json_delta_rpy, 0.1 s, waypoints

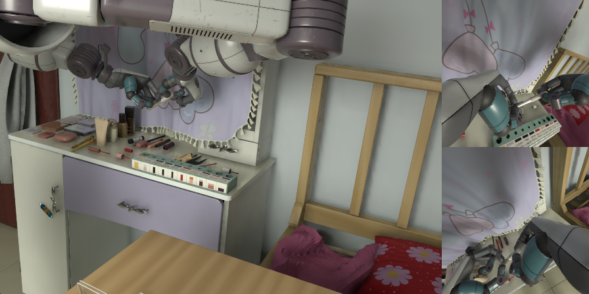R 637 -78 230, 9 81 -58, 78 -42 -46, 0, tips 24 43 132, 27 70 135, 9 55 78. L 643 -18 191, -6 -76 -64, -100 7 0, 0, tips 25 -44 134, 28 -69 136, 9 -56 78. Base. Camera -440 -879 551, 82 46 -33, 51 -86 8

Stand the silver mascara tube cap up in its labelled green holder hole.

{"right": {"position": {"x": -0.6, "y": 1.3, "z": 2.8}, "rotation": {"roll": -2.6, "pitch": 22.0, "yaw": -14.9}, "thumb": {"thumb_x": 1.0, "thumb_y": 7.3, "thumb_z": -3.5}, "index": {"index_x": 1.0, "index_y": -7.9, "index_z": -3.9}, "middle": {"middle_x": 0.0, "middle_y": -0.4, "middle_z": 0.7}}, "left": {"position": {"x": 0.2, "y": -0.8, "z": -0.5}, "rotation": {"roll": 0.1, "pitch": 0.0, "yaw": 0.0}, "thumb": {"thumb_x": 0.3, "thumb_y": -9.6, "thumb_z": -4.4}, "index": {"index_x": 1.7, "index_y": 11.3, "index_z": -7.1}, "middle": {"middle_x": 0.0, "middle_y": 0.0, "middle_z": 0.8}}, "base": {"forward": 0.1, "left": -0.5, "turn_left": 0.0}}
